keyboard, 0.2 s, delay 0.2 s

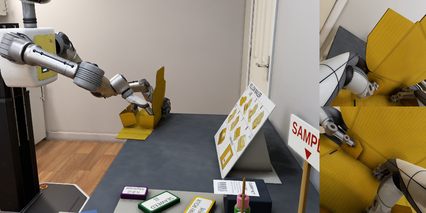R -96 497 1575, 2 100 -1, 98 -2 -20, 94, tips 10 -4 134, 25 106 136, 6 106 135, -11 107 131. L 2 464 1682, -18 26 -95, -98 0 19, 3, tips 18 -43 132, 26 -63 135, 6 -62 133, -11 -61 131. Base. Camera 1275, 0 26 97, 100 1 0

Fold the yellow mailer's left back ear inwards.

R> x2 L> a2 w1 thumb 0 0 1 index 0 -1 0 middle 0 0 1
